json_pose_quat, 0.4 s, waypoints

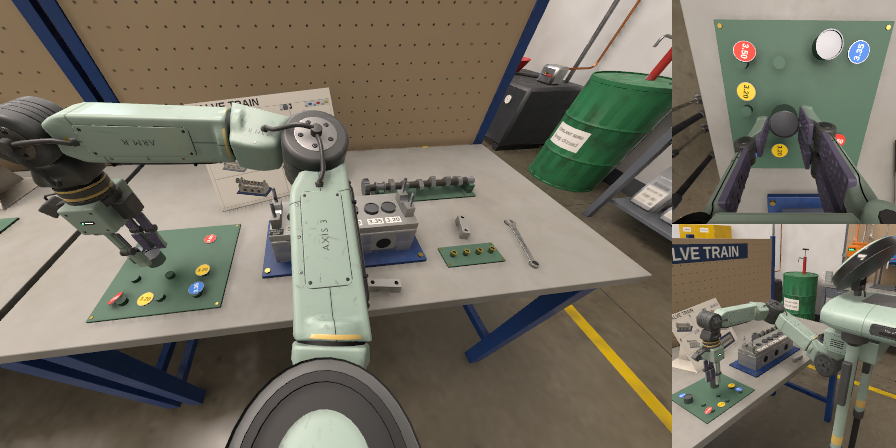R 573 344 96, 1 0 -100, 100 1 1, 34. Base. Head -7 45. Camera 237 -9 461, 70 -9 -70, -12 -99 0
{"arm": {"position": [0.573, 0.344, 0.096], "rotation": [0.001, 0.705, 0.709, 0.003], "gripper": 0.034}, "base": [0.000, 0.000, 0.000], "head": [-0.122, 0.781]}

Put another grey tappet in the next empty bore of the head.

{"arm": {"position": [0.597, 0.204, 0.182], "rotation": [0.001, 0.705, 0.709, 0.001], "gripper": 0.030}, "head": [-0.121, 0.781]}
